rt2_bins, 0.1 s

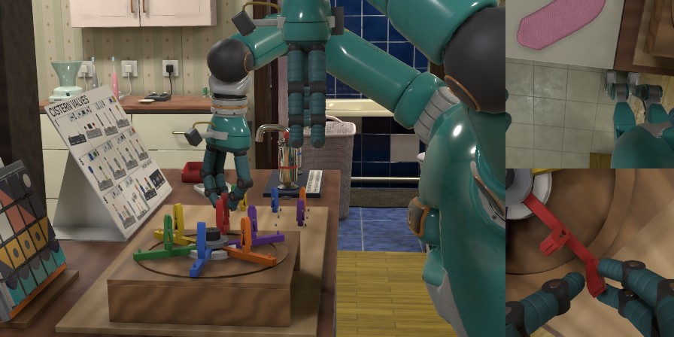R 475 -96 136, 5 -4 -100, 70 -72 6, 9, tips 0 -13 145, 12 15 147, -12 12 146. L 345 296 324, 0 0 -100, 0 -100 0, 126, tips 0 75 145, 12 -74 147, -12 -74 147. Base. Camera 353 1223 466, 6 -98 -20, -100 -6 -2

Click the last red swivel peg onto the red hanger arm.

0 128 128 138 128 128 128 179 128 125 128 128 130 128 128 131 128 128 128 128 128 128 128 0 128 128 128 128 128 128 128 128 128 128 128 128
